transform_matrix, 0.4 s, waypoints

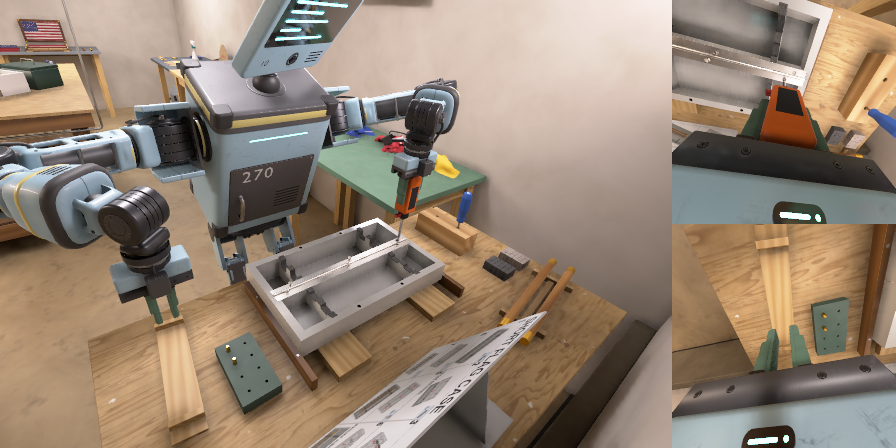R 410 -381 159, 1 0 -100, 0 100 0, 17. L 419 227 240, 0 0 -100, -1 100 0, 42. Base. Camera 918 -407 643, -66 53 -54, 59 80 6
right matrix: -1.000 0.001 0.008 0.410 0.001 1.000 0.003 -0.381 -0.008 0.003 -1.000 0.159; gripper: 0.017
left matrix: -1.000 -0.006 0.004 0.419 -0.006 1.000 -0.002 0.227 -0.004 -0.002 -1.000 0.240; gripper: 0.042
base: 0.000 0.000 0.000

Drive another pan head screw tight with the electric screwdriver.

right matrix: -1.000 0.001 0.007 0.411 0.001 1.000 0.003 -0.381 -0.007 0.003 -1.000 0.159
left matrix: -1.000 -0.005 0.003 0.419 -0.005 1.000 -0.005 0.226 -0.003 -0.005 -1.000 0.231; gripper: 0.032
